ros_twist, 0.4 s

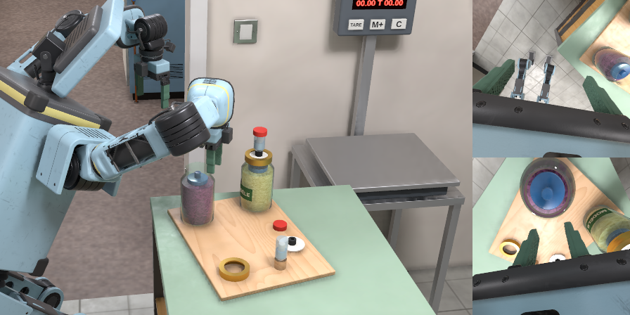R 428 -336 202, 0 0 -100, 87 49 0, 42. L 428 -54 304, 0 0 -100, 0 -100 0, 110. Base. Camera -682 -1596 1103, 61 64 -46, 74 -67 4

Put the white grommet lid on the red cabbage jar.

right_twist: {linear: {x: 0.091, y: -0.209, z: -0.046}, angular: {x: -0.01, y: 0.00, z: 0.33}}
right_gripper: {position: 0.042}
left_twist: {linear: {x: 0.000, y: 0.000, z: 0.000}, angular: {x: 0.00, y: 0.00, z: 0.00}}
left_gripper: {position: 0.110}
cmd_vel: {linear: {x: 0.000, y: 0.000}, angular: {z: 0.000}}
